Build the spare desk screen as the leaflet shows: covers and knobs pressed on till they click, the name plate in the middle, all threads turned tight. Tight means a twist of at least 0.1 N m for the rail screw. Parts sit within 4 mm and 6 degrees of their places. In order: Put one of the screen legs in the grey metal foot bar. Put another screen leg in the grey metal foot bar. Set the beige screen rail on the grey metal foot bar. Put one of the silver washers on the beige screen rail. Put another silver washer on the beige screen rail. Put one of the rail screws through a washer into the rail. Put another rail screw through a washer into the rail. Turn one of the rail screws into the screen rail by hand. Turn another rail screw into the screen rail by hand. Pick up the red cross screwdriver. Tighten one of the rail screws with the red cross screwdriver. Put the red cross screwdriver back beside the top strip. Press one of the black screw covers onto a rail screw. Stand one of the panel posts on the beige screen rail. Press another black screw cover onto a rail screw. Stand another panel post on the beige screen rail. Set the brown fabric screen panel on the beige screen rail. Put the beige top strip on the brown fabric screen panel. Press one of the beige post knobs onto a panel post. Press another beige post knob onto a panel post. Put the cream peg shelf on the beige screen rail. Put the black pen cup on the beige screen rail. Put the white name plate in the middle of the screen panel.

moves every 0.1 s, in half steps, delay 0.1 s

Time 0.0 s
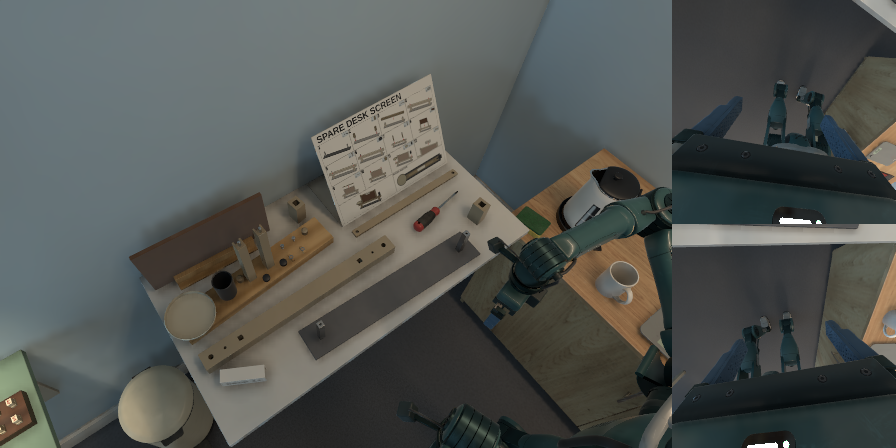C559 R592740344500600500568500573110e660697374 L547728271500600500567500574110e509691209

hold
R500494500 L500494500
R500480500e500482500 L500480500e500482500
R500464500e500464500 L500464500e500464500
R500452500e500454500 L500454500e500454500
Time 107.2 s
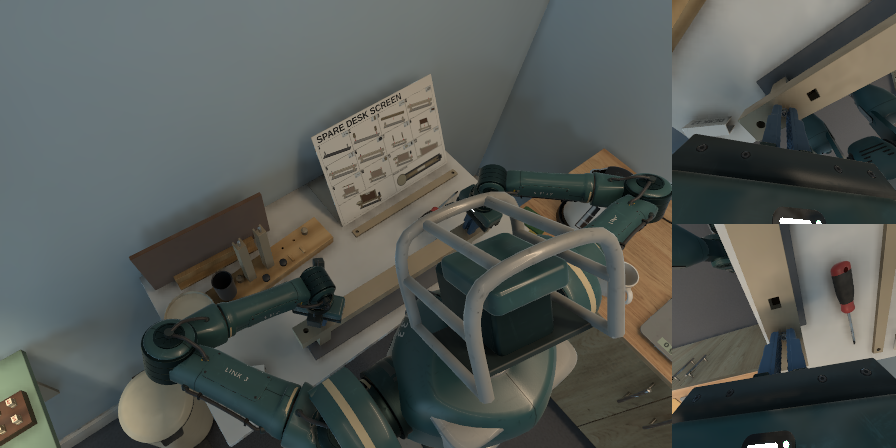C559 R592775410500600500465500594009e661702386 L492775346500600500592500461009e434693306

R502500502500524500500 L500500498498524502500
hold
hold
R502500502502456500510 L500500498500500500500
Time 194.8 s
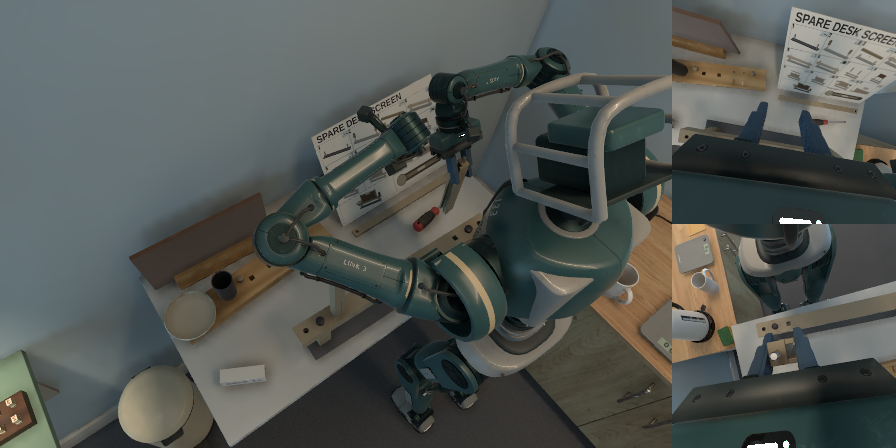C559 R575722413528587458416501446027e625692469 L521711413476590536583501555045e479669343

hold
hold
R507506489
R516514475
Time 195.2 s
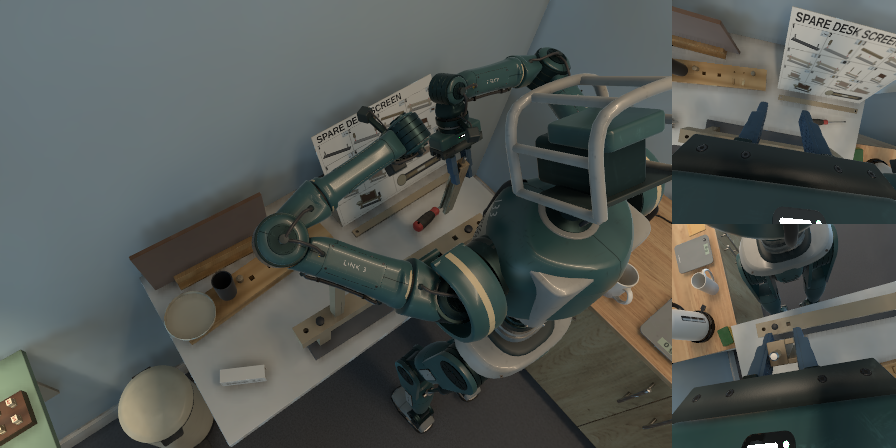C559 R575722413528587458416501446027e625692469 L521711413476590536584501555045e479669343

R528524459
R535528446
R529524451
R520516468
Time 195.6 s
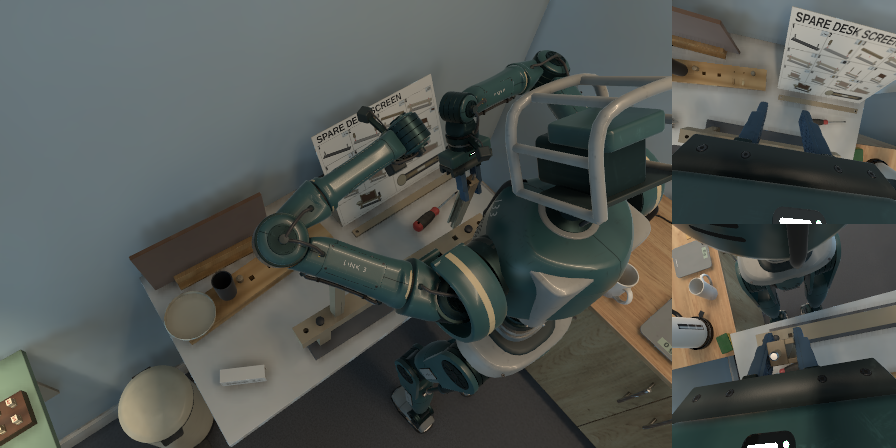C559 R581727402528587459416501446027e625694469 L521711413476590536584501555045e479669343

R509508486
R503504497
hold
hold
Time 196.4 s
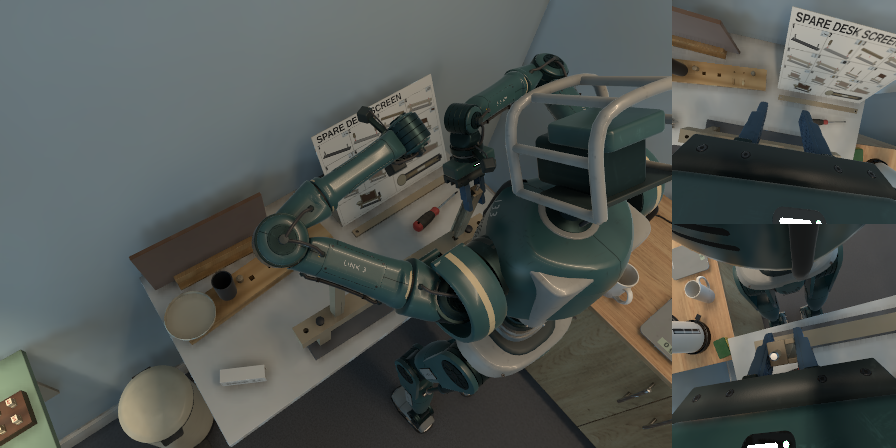C559 R582731400527587458416500446027e625696469 L521711413476590536584501555045e479669343

R500514500
R500510500
R500508500
R500508500
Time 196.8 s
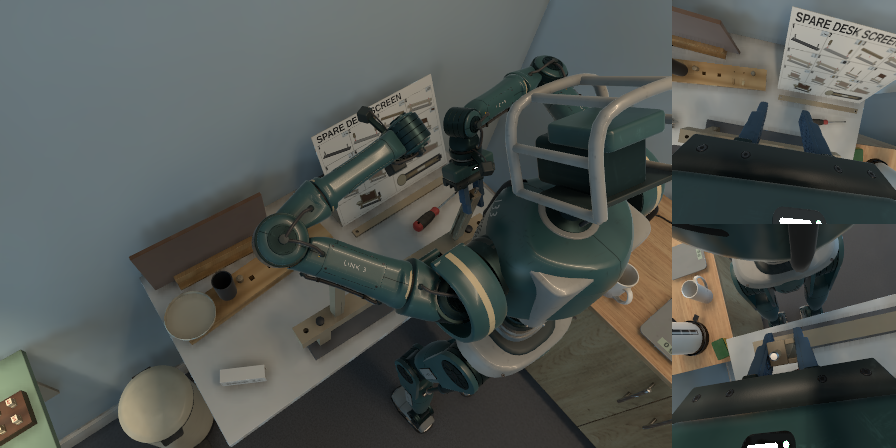C559 R582734400527587458415500447027e626698469 L521711413476590536584501555045e479669343

R500506500
hold
hold
hold
R500510500
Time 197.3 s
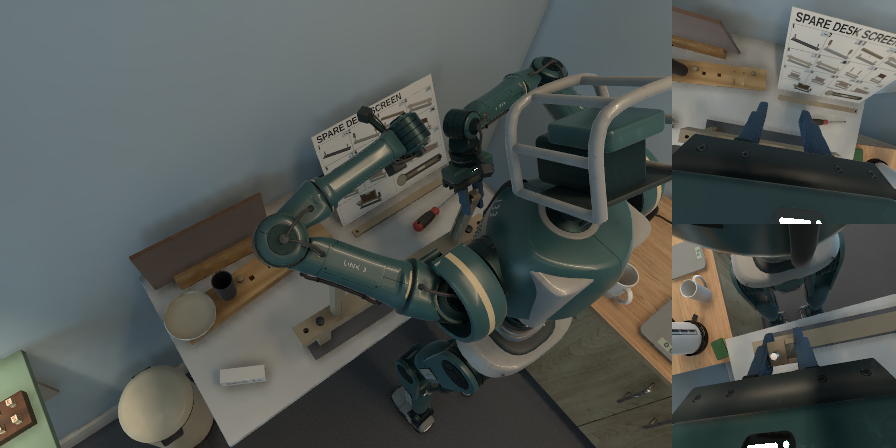C559 R582735400527587458415500447027e626698469 L521711413476590536584501555045e479669343

R500522500
R500522500
R500516500
R500508500
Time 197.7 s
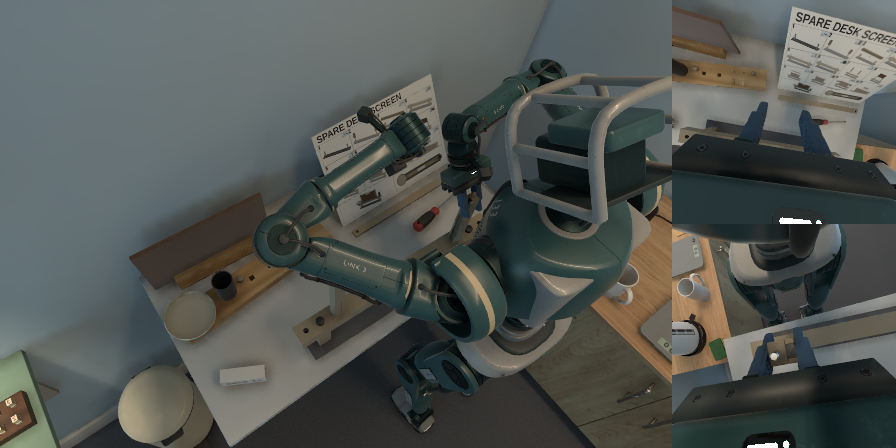C559 R582738400527587458415500447027e626700469 L521711413476590536584501555045e479669343

hold
hold
R500502500500500500518
hold
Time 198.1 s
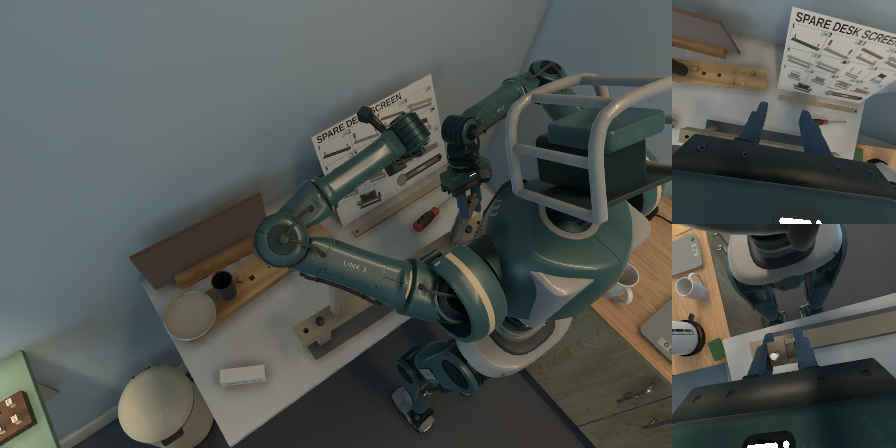C559 R582739400527587458415500447027e626701469 L521711413476590536584501555045e479669343

hold
hold
hold
hold
R499492504
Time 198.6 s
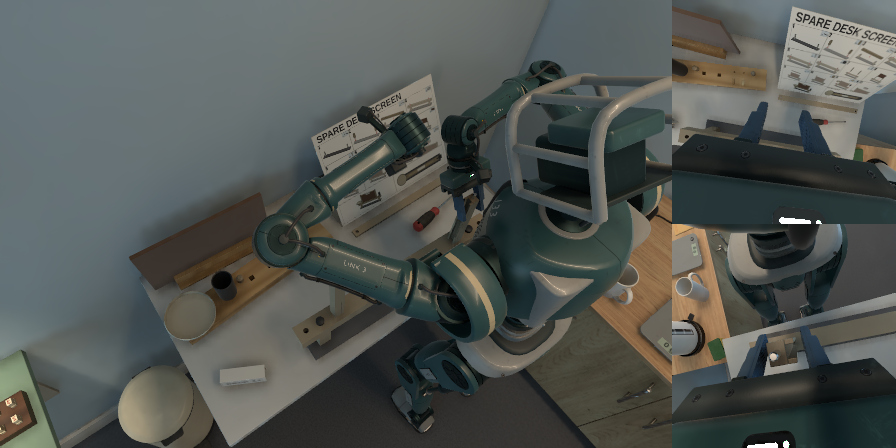C559 R582739400527587458415500447045e626701469 L521711413476590536584501555045e479669343

R494480509
R488460518
R481438531
R470428542500506500500
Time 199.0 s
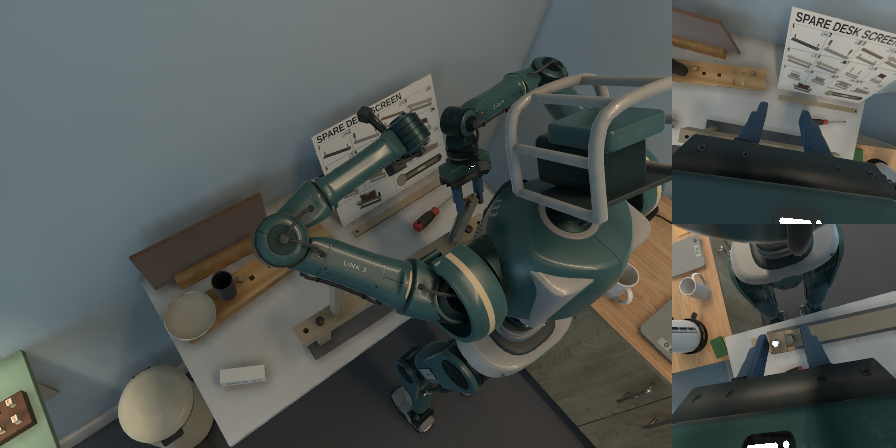C559 R580731404526587458415500447045e626696469 L521711413476590536584501555045e479669343

R459430552500514500500
R446458559500528500479 L500500500506478491500
R434500565500548500500 L500500500516438475500
R427530570500560500500 L500500500522410464500
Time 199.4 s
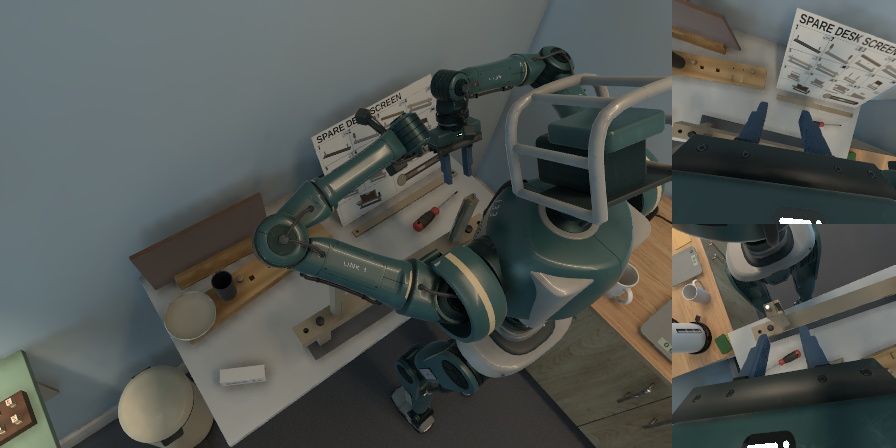C559 R571721415519587454408500461038e627691469 L521710413476590536576494565045e479669343

R423540571500564500500 L500500500525402461500
R423542571500564500500 L500500500527400461500e501494496
R422542573500566500500 L500500500528398459500
R422544575500566500500 L500500500528400459500
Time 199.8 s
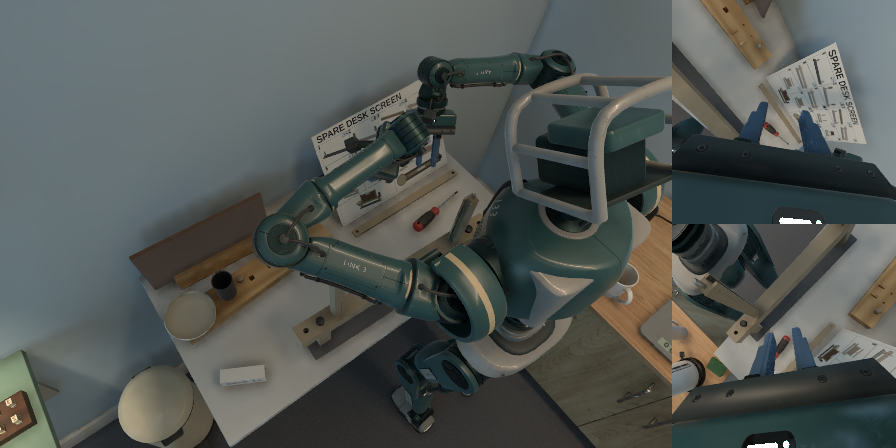C559 R552730432494586450401501513024e629695470 L521711413476590536498463593045e479669343

R421544576502566500500 L500500500528400459500
R424542575502564500500 L500500500525400461500e500494498
R424542575502566500500 L500500500525400461500
R426542575502564500500 L500500500528398459500
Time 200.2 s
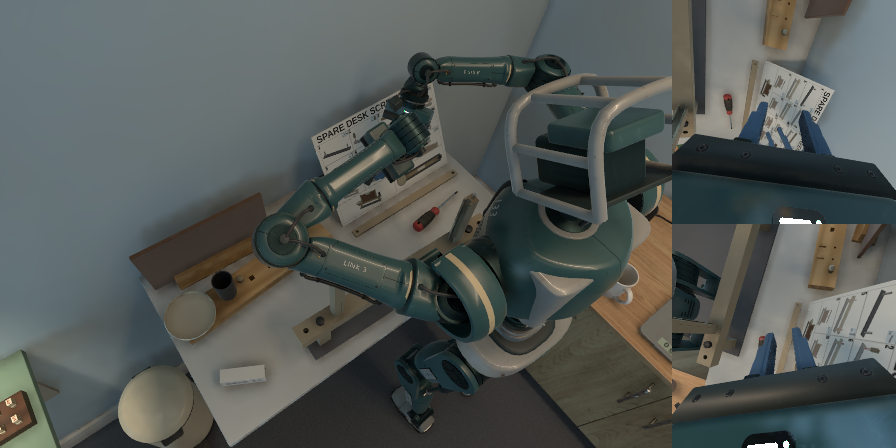C559 R538738447474587457415501553024e627697470 L521710413476590536434458562045e479669343

R428538572502560502500 L500500500528398459500
R442532559502550502500 L496504501520418468479e500496498
R460524540500536500500 L489508504509448479500
R476514523500520500500 L478516507501462486500
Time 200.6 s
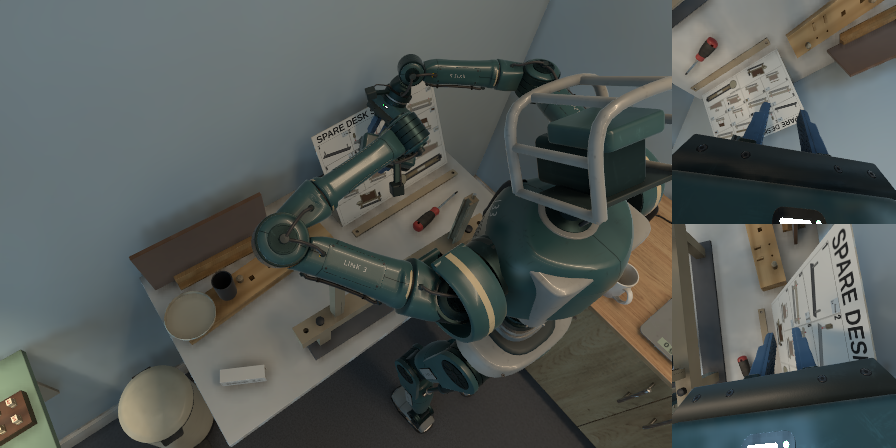C559 R525745461459587471443500582024e622699468 L520711413476591535403474501034e479668343

R490506508502508500500 L462528512498454483500
R498502502 L451536516499442479500
L449538517497436475500
L447540517497434475500
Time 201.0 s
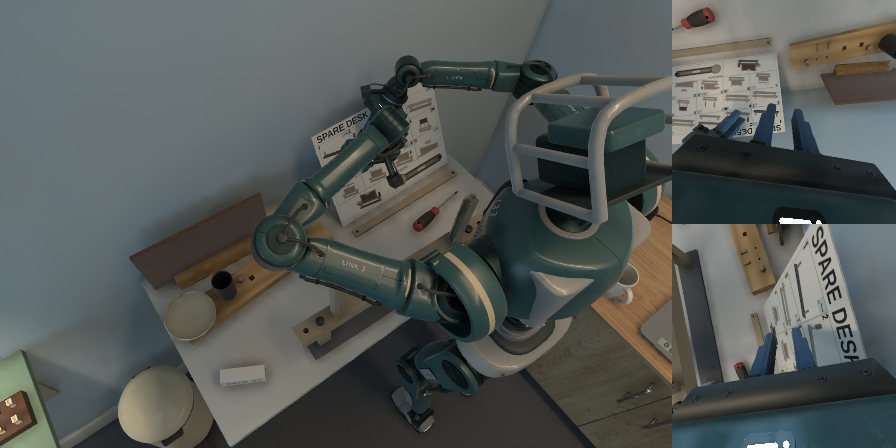C559 R523747463458587474448500585024e620699467 L512717416477594525407487464024e478671343

L447540517497434475500
L449540517497432475500e496518501
L449540519497432475500
L450538520497434475500
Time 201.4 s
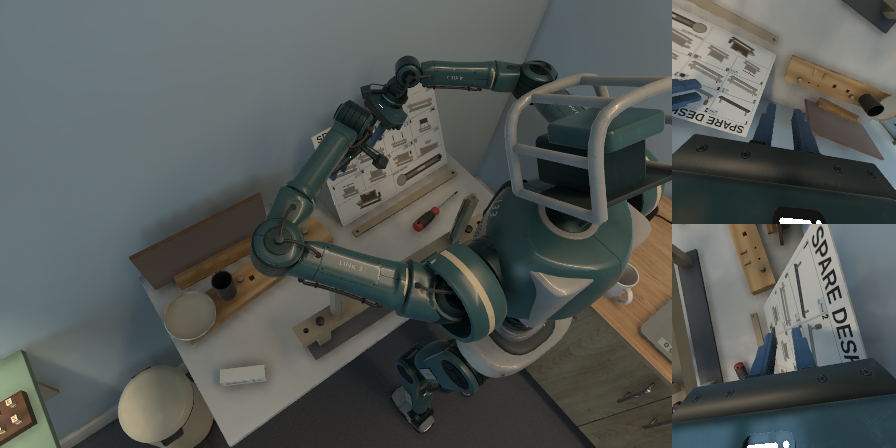C559 R523747463458587474448500585024e620699467 L499727420488599512441503419024e477678344

L450538520497434475500
L450538520497432475500
L450538522497434475500
L450538522497434475500
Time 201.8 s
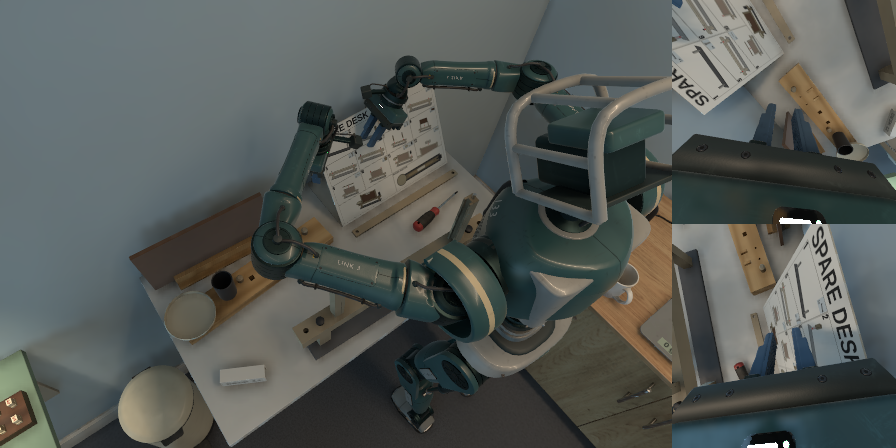C559 R523746463458587474448500585024e620699467 L488736425503600508489508401024e476683346

L450538522497434475500
L450536522497434475500
L454534522497438477500
L461528520498450481500
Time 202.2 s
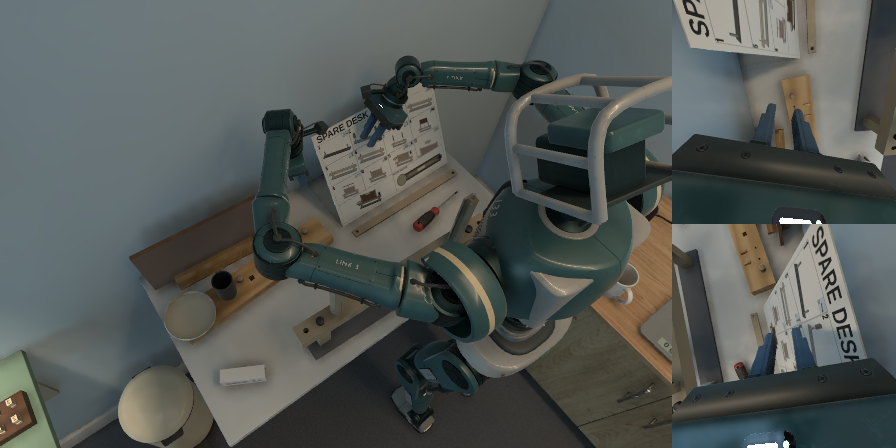C559 R523747463458587474448500585024e620699467 L478744429517598510538503407024e476689349

L472520514499464487500
L484510507499480494500
L495504503500492498500
hold
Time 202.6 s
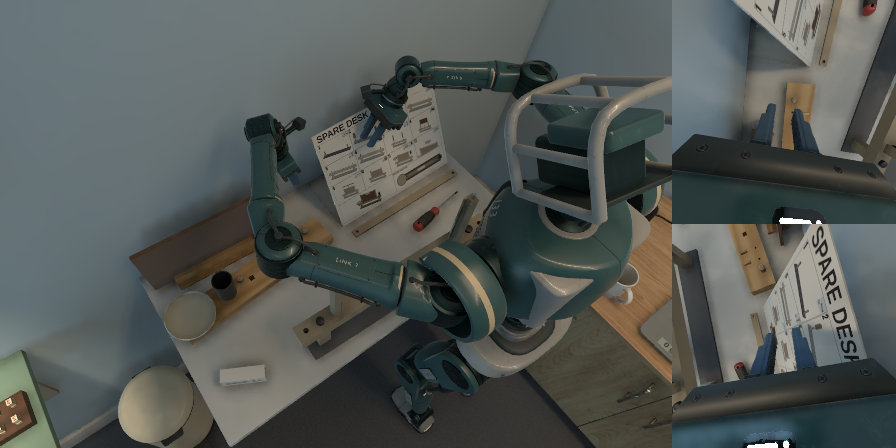C559 R523747463458587474448500585024e620699467 L474747431522597513554499416024e476691350

L500500500
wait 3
B500502500
B500506500
B500510500
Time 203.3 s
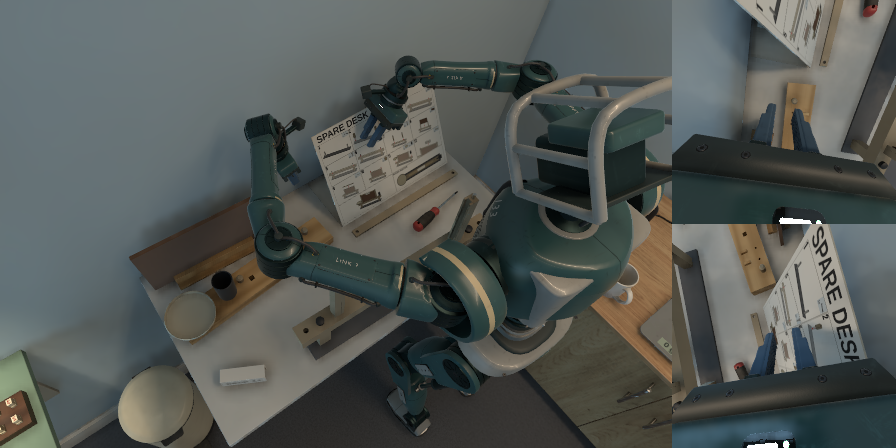C559 R523747463458587474448500585024e620699467 L474747431521597513554499416024e476691350

B500513500
B499516500
B499520500
B500524500
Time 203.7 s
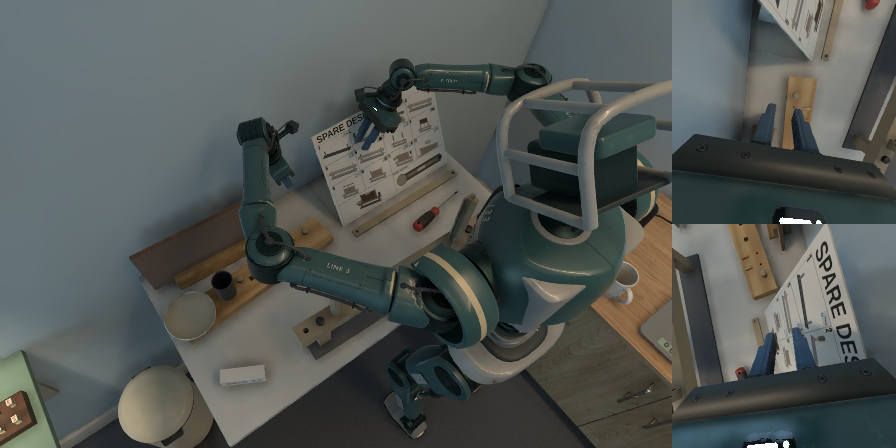C559 R518747460458587474448500585024e616699464 L469747428521597513554499416024e472691347

B500527500
B499529500
B499531500
B500533500
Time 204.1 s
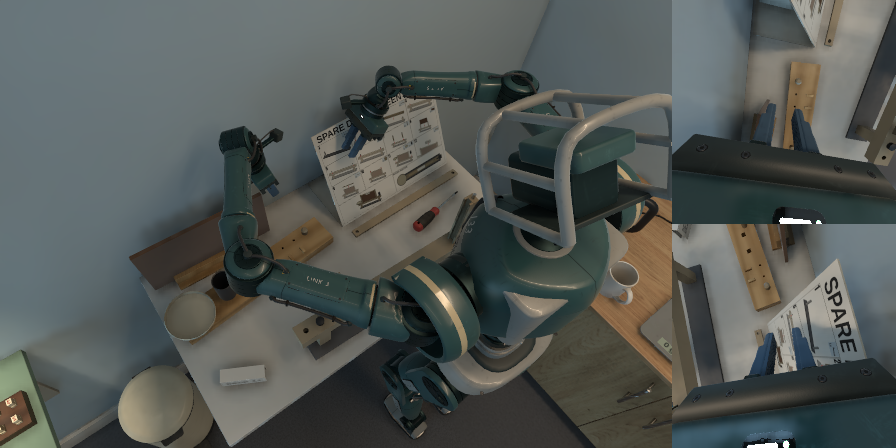C559 R508747452458587474448500585024e604699456 L459747420521597513554499416024e460691338

B500535500
B499537500
B499539500
B499539500
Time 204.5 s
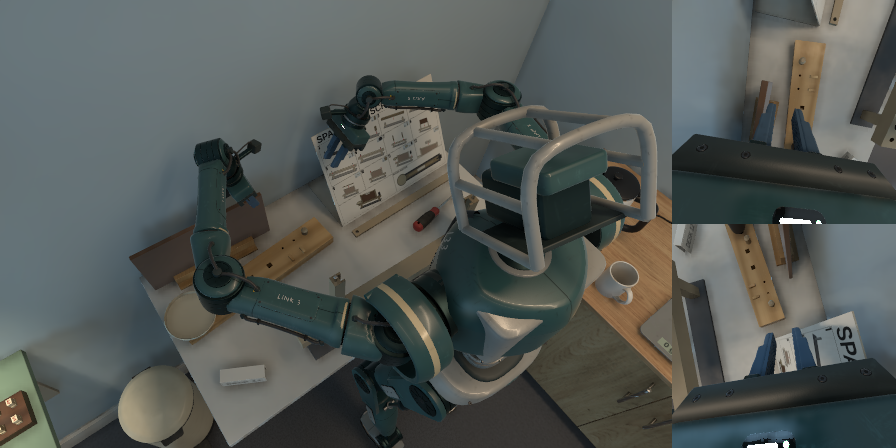C559 R495747443458587474448500585024e591699446 L446747411521597513554499416024e447691329

B500538500
B500538499
B499538499
B499538500
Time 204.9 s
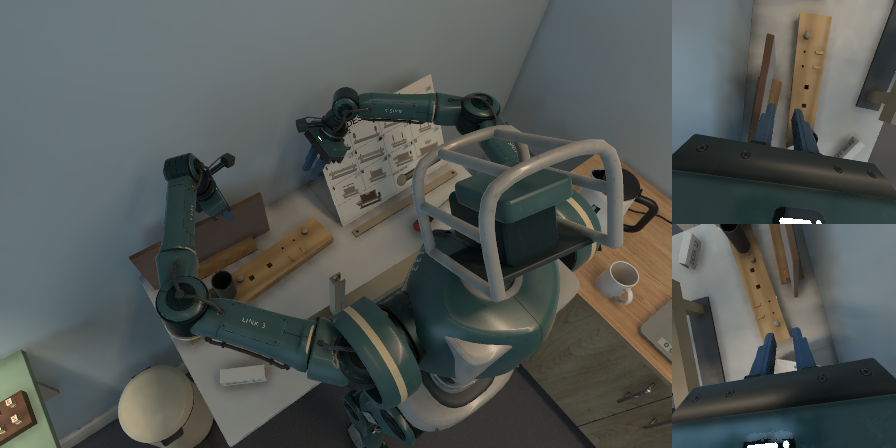C559 R483747435458587474448500585024e581699439 L434747403521597513554499416024e436691322

B499537500
B500535500
B500532500
B499529500
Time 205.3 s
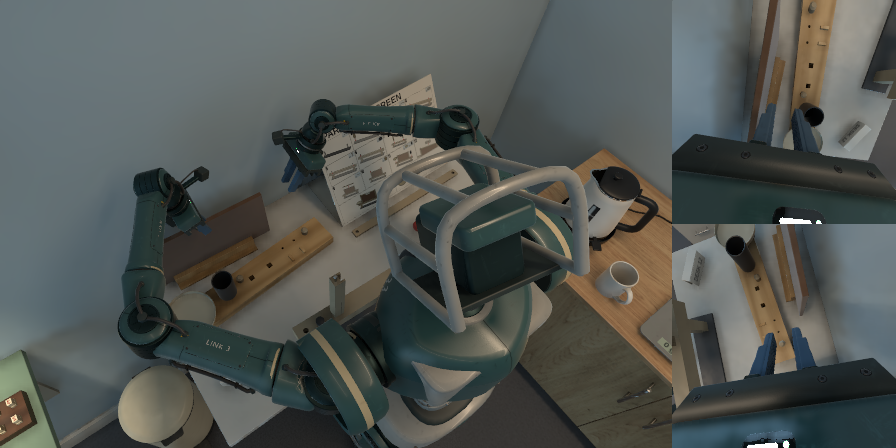C559 R469747425458587474448500585024e565699428 L419747393522597513553499416024e421691311

B499528500
B500525500
B500522500
B500519500
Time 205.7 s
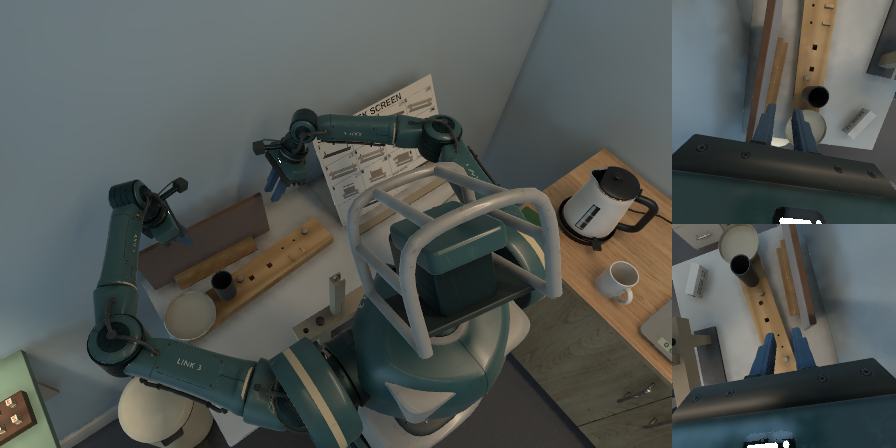C559 R459746418458587474448500585024e556699422 L410747386522597513553500416024e412691305

B499515500
B500511500
B500507500
hold
